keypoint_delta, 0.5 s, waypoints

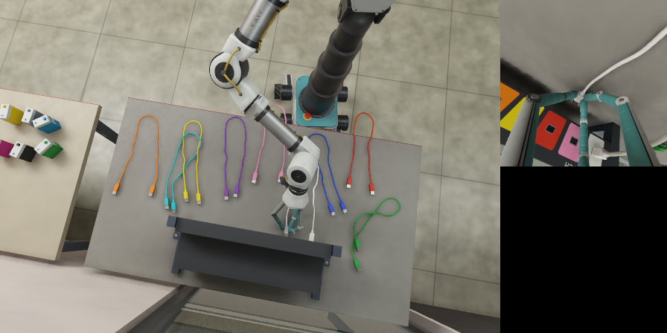R 135 1204 17, -6 81 -59, 100 3 -6, 7, tips 0 -19 199, 5 3 198, -4 3 197. Base. Camera 1218, 0 98 20, 100 0 0

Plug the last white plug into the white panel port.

R518433544501499500492499499t500520494i489483492m511485493 B500500500
